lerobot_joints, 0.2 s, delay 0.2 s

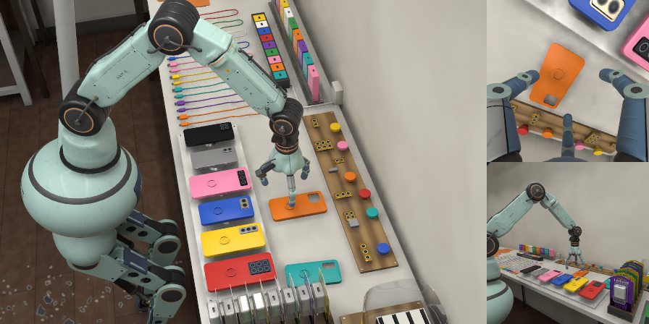R joints 22 31 98 5 42 -115, 456 -194 67, -1 0 -100, 0 100 0, 104, tips 0 -57 147, 53 31 147, -53 30 146. Torso joints 243. Base. Camera 210 -1424 1458, 8 69 -72, 98 -17 -6
{"j1.pos": 22.0, "j2.pos": 31.1, "j3.pos": 98.5, "j4.pos": 4.7, "j5.pos": 42.2, "j6.pos": -115.1, "grip.pos": 73, "thumb_x.pos": 0.0, "thumb_y.pos": -57.2, "thumb_z.pos": 146.6, "index_x.pos": 53.4, "index_y.pos": 30.8, "index_z.pos": 146.6, "middle_x.pos": -52.6, "middle_y.pos": 30.2, "middle_z.pos": 146.3, "t1.pos": 243.4, "forward.pos": 0.0, "left.pos": 0.0, "turn_left.pos": 0.0}

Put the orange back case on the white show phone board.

{"j1.pos": 20.3, "j2.pos": 36.8, "j3.pos": 92.3, "j4.pos": 4.5, "j5.pos": 42.1, "j6.pos": -113.0, "grip.pos": 84, "thumb_x.pos": 0.0, "thumb_y.pos": -67.2, "thumb_z.pos": 146.6, "index_x.pos": 58.2, "index_y.pos": 34.0, "index_z.pos": 146.6, "middle_x.pos": -58.9, "middle_y.pos": 33.9, "middle_z.pos": 146.4, "t1.pos": 243.4, "forward.pos": 0.0, "left.pos": 0.0, "turn_left.pos": 0.0}
